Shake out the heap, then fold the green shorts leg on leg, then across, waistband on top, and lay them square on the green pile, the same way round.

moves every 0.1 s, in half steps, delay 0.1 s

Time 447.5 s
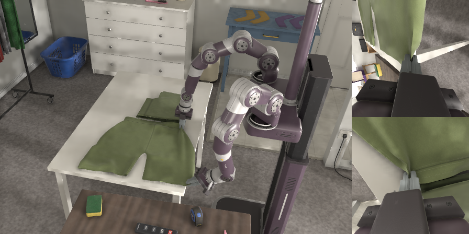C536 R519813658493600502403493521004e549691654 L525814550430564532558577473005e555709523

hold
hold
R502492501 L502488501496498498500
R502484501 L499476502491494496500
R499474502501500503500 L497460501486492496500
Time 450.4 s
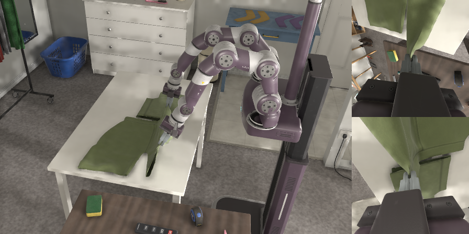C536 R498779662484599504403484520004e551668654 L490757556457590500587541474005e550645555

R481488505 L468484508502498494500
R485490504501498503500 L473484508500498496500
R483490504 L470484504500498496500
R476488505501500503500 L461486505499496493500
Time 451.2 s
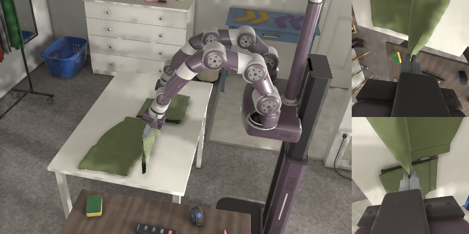C536 R487775664482598504404481519004e548671655 L472752559468595501593531479005e540647556

R475494507 L457490510501498494500
R479494504 L466492507501498494500
R488496503501498503500 L479496504
hold
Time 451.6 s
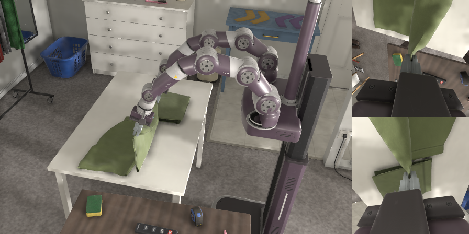C536 R481774665480598504404480519004e547674655 L462750561474597501595526481005e534653557

Le481490503
hold
Le481488503
L502498501
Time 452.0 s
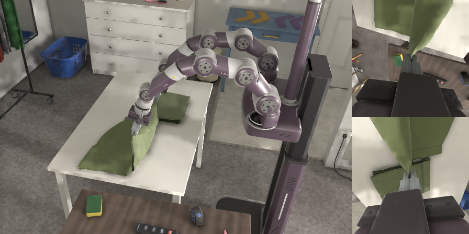C536 R480774665479598504404479518004e546674656 L461750561474597501595526481005e533654557

hold
hold
hold
hold
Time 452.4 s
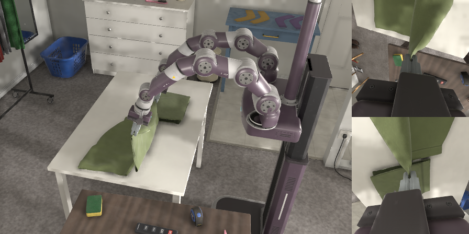C536 R480774665479598504404479518004e546674656 L461750561474597501595526481005e533654558

hold
hold
hold
hold
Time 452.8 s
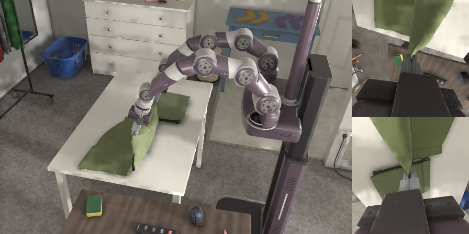C536 R480774665479598504404479518004e546674656 L461750561474597501595526481005e533654558

hold
hold
hold
hold
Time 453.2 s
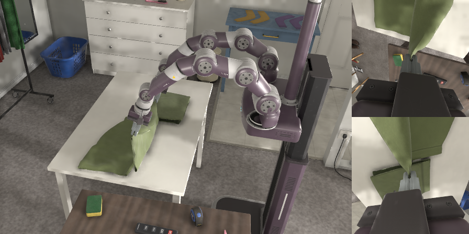C536 R480774665479598504404479518004e546674656 L461750561474597501595526481005e533654558

hold
hold
hold
hold
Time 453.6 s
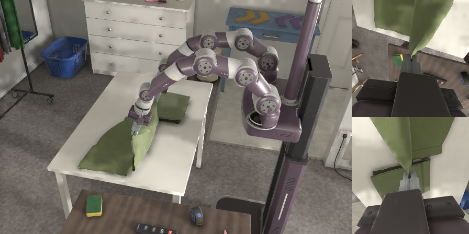C536 R480774665479598504404479518004e546674656 L461750561474597501595526481005e533654558

hold
hold
hold
hold
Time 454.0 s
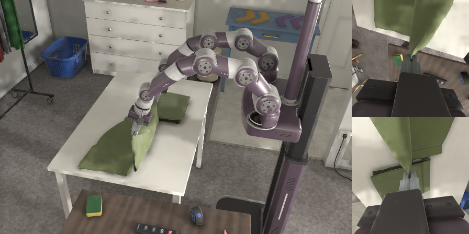C536 R480774665479598504404479518004e546674656 L461750561474597501595526481005e533654558

R504498500
L507498499 B502500500
R507498499 B503500500
R507498499 L507498499 B503500500
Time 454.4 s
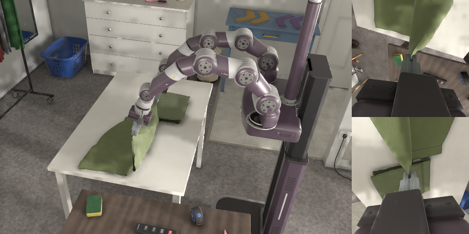C536 R480774665479598504404479518004e546674656 L461750561474597501595526481005e533654558

R510498498 L510498498 B504500500
R514496497 L514496497 B505500500
R514498497 L514496497 B506500500
R514500497 L517498496 B507499500
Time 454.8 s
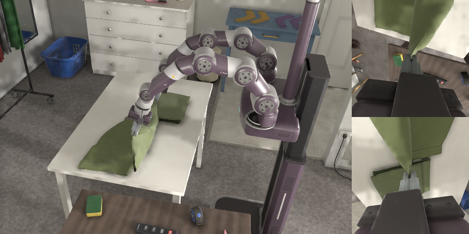C536 R480774665479598504404479518004e545673656 L461750561474597501595526481005e532653558

R516498498 L517498496 B508499500
R519498497 L519498497 B509500500
R521498496 L521496496499500497500 B509500500
R522498494 L522498494 B510500500
